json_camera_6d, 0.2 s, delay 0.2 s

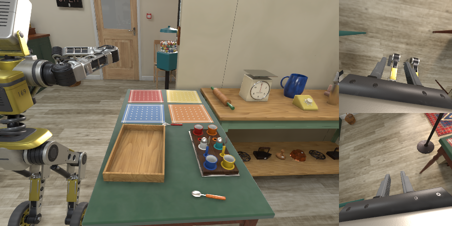R -633 -261 1229, -4 35 94, 100 4 3, 28. L -892 -247 1186, -4 89 46, 100 4 2, 50. Base. Camera 543, 4 -89 -46
{"right": {"position": [-0.633, -0.261, 1.229], "rotation": [0.026, -0.937, 0.349, 0.999, 0.038, 0.029], "gripper": 0.028}, "left": {"position": [-0.892, -0.247, 1.186], "rotation": [-0.002, -0.463, 0.886, 0.999, 0.038, 0.022], "gripper": 0.050}, "base": [0.000, 0.000, 0.000]}

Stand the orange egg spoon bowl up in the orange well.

{"right": {"position": [-0.632, -0.261, 1.229], "rotation": [0.026, -0.937, 0.349, 0.999, 0.039, 0.029], "gripper": 0.028}, "left": {"position": [-0.891, -0.247, 1.186], "rotation": [-0.001, -0.463, 0.886, 0.999, 0.039, 0.022], "gripper": 0.050}, "base": [0.028, -0.002, -0.140]}
